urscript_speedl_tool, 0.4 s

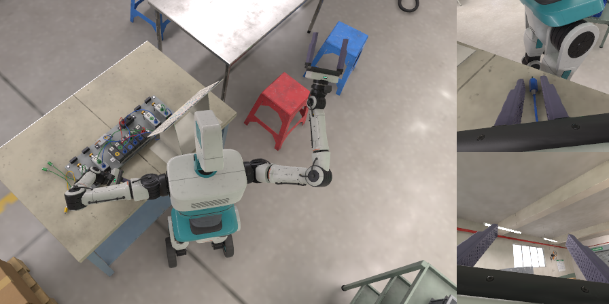R 525 1133 1066, 11 -62 77, 97 23 6, 128. L -272 1973 704, 83 56 -9, -11 0 -99, 30. Base. Camera 1995, 9 90 43, 99 -10 0

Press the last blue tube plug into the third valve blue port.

speedl(in_tool([0.000, 0.000, 0.000, 0.00, 0.00, 0.00]), a=5) # right
rq_move(0) # right
speedl(in_tool([-0.014, 0.001, 0.013, 0.00, 0.00, 0.00]), a=5) # left
rq_move(195) # left
set_base([0.000, 0.000, 0.000])
